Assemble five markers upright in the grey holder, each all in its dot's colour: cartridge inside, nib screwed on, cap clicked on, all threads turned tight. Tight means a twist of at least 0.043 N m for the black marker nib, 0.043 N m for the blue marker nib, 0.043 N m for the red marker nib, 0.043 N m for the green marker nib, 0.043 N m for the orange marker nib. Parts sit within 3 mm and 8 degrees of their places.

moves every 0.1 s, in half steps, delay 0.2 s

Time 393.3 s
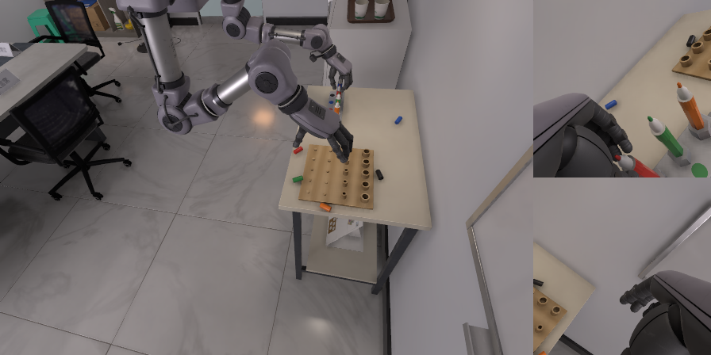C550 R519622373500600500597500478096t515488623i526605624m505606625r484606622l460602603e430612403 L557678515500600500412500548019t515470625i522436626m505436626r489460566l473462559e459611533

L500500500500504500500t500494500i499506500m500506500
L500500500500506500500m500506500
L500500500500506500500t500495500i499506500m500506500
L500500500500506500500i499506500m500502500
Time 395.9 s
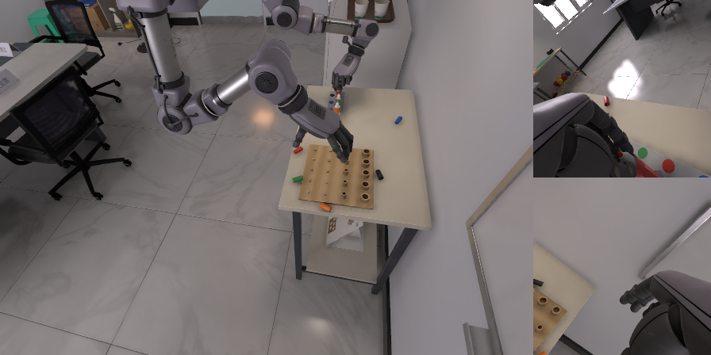C550 R519622373500600500597500478096t515488623i526605624m505606625r484606622l460602603e430612403 L558678516500600500574500568001t516462624i522439627m505452622r488458556l472461551e505602524

L500498500500492500500t500501500i500500499m500497501
L500494500500480500500t500505500i500496499m500493501r500500501l500500501
L500488500500460500500t500507500m500486502r500501505l500501504
L499482503500436500500t499506500i500497499m500487502r500501506l500501505
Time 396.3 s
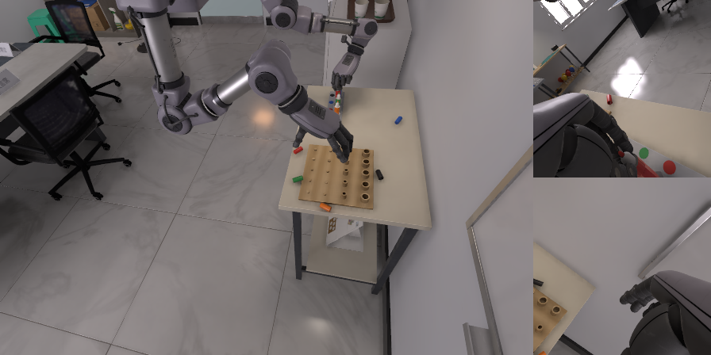C550 R519622373500600500597500478096t515488623i526605624m505606625r484606622l460602603e430612403 L557678516500600500570500572005t516463624i522437626m505450622r488458556l473461552e502603526

L497476503500416500500i500501500m500492502r500500506l500501505
L496472500500408500500r500501505l500500504
L497476497499418498500m500499501l500500503
L499472498497442499500r500501503
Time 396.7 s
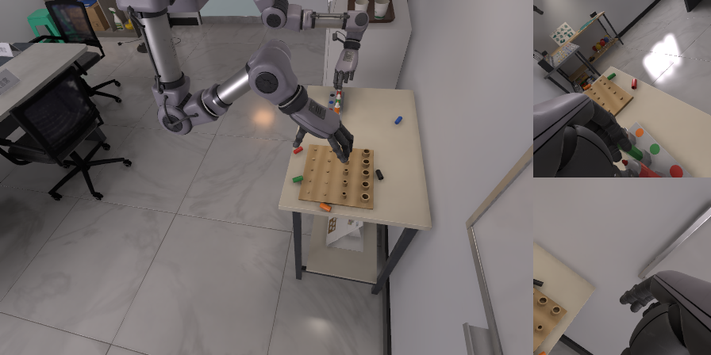C550 R520622373500600500597500478096t515488623i526605624m505606625r484606622l460602603e430612403 L557674516500600501535499594019t515470624i522434625m505437624r489459562l473462556e493605535

L500462500497472499500
L503454501
L502454499
L500464500500500500500
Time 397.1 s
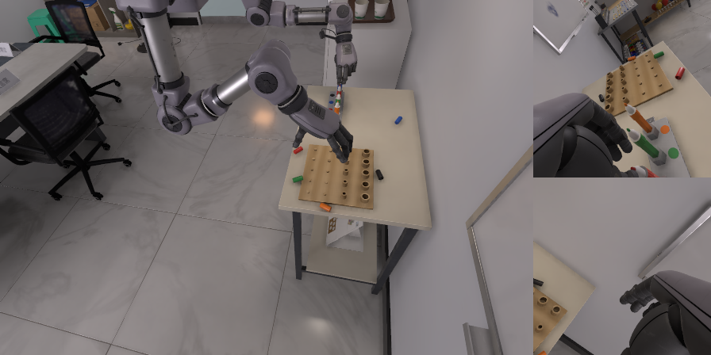C550 R519622373500600500597500478096t515488623i526605624m505606625r484606622l460602603e430612403 L557668516500600500494500600019t515470624i522436626m505436625r489460566l473462559e480606545

L498482501
hold
hold
hold
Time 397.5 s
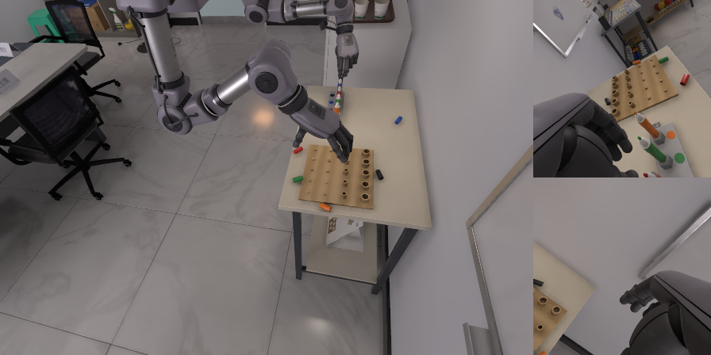C550 R519622373500600500597500478096t515488623i526605624m505606625r484606622l460602603e430612403 L557661516500600500494500600019t515470624i522436626m505436625r489460566l473462559e479605548

hold
B498499495
B495498486
B491496474
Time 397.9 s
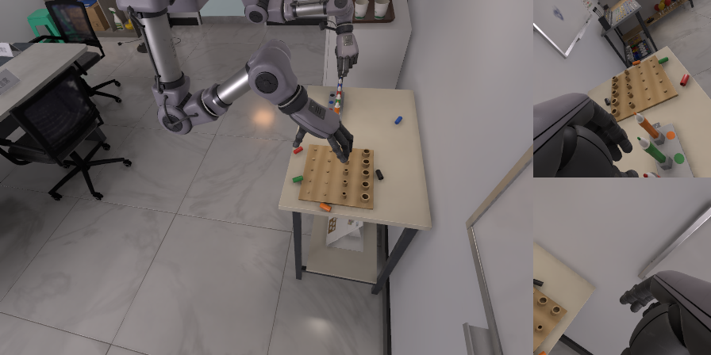C550 R519622373500600500597500478096t515488623i526605624m505606625r484606622l460602603e429612403 L557661516500600500494500600019t515470624i522436626m505436625r489460566l473462559e479605548

B488495463
B484494452
B481493443
B478492434
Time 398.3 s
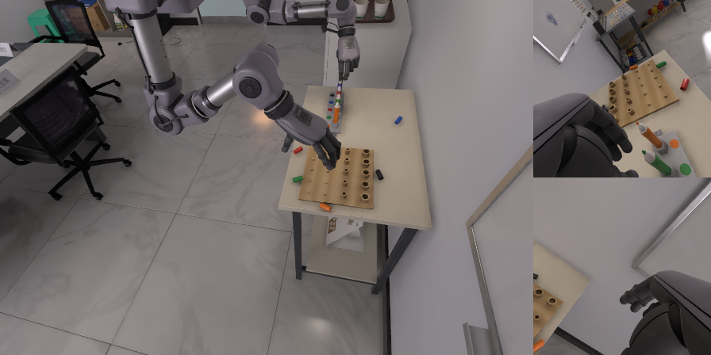C550 R510622368500600500596500471096t515488623i526605624m505606625r484606622l460602603e422612403 L557661507500600500500500600019t515470624i522436626m505436625r489460566l473462559e481605545

B476491429
B474491424
B472491419
B472491418
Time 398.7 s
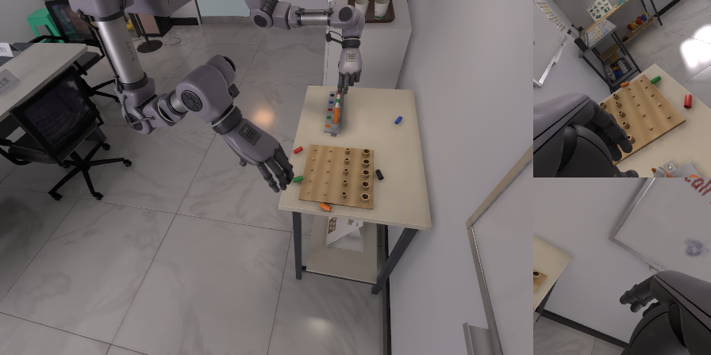C550 R482622356500600500589500454096t515488623i526605624m505606625r484606622l460602603e402612407 L554661485500600500519500598019t515470624i522436626m505436625r489460566l473462559e486605535

B472491418
B473491421
B475491426
B477491431
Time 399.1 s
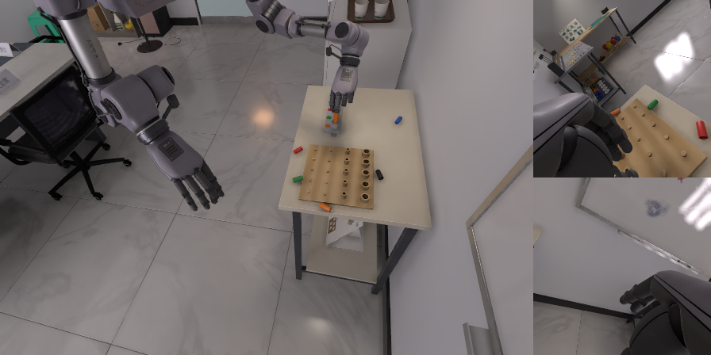C550 R439622349500600500574500432096t515488623i526605624m505606625r484606622l460602603e372612421 L542661454500600500544500590019t515470624i522436626m505436625r489460566l473462559e491605519

B480493439
B482494448
B486495458
B490496468
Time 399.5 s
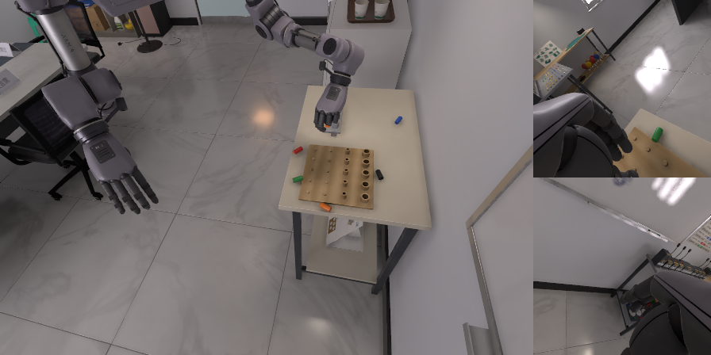C550 R407622351500600500559500419096t515488623i526605624m505606625r484606622l460602603e357612433 L528661434500600500560500580019t515470624i522436626m505436625r489460566l473462559e491605509

B494497480
hold
hold
hold
